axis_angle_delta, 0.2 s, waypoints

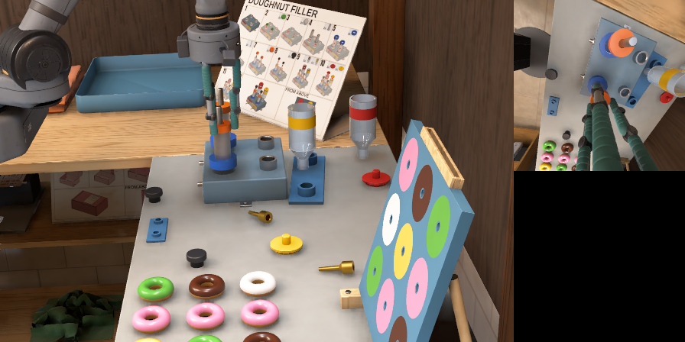R 501 110 153, 1 1 -100, 49 87 1, 39. Camera 553 -1496 764, 1 91 -41, 100 -3 -4

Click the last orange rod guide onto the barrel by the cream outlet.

position: 0.0 -0.1 -0.1; rotation: -0.78 0.59 -0.23 0.7; gripper: 3.0
